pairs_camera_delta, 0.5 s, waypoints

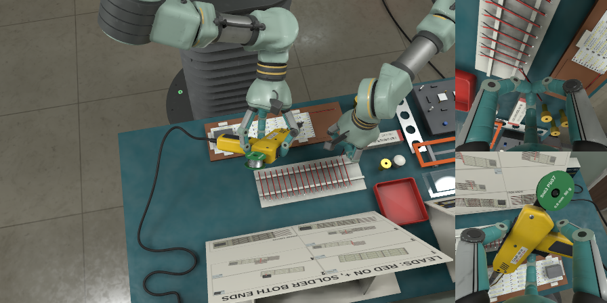R 80 -12 845, -5 92 40, -89 -22 40, 63, tips 0 -42 146, 33 19 146, -34 20 146. L 302 -14 987, 2 39 92, -89 -41 19, 0, tips 0 8 132, 7 -4 132, -7 -4 132. Base. Camera 951, -2 -38 -92

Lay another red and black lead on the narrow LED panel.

R: position x=+0 y=+0 z=+0 rotation rx=+0.0 ry=-0.1 rz=+0.0 grip=-15 thumb thumb_x=+1 thumb_y=+29 thumb_z=-9 index index_x=-28 index_y=-29 index_z=-17 middle middle_x=+15 middle_y=-11 middle_z=-5 | L: position x=-37 y=-79 z=+41 rotation rx=+1.4 ry=+18.2 rz=+44.4 grip=-1 thumb thumb_x=+0 thumb_y=-2 thumb_z=-1 index index_x=-4 index_y=+2 index_z=-3 middle middle_x=+3 middle_y=+2 middle_z=-2
